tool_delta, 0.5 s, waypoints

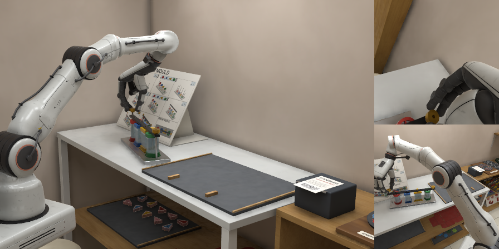R -213 409 1969, -1 100 0, -90 -1 43, 20, tips 20 44 176, 34 85 178, 9 85 178, -14 61 80, -31 59 73. Base. Camera 1350, 0 24 97, 100 0 0

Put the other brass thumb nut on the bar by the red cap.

R500501509500500500485t500506499i500497499m500497499r500500500l501500500 B500500500
